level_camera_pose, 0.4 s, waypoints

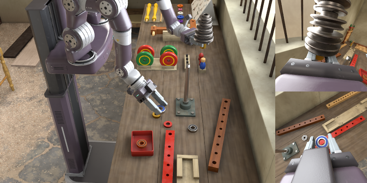R 58 839 976, 65 67 -36, -49 0 -87, 46. L 294 747 1351, 59 0 -80, -80 0 -59, 30. Base. Camera 1869, -3 61 79, 100 5 0
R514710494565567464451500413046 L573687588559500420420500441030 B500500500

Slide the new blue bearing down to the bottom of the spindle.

R526699514572567481474500403036 L573685588559499420420500441000
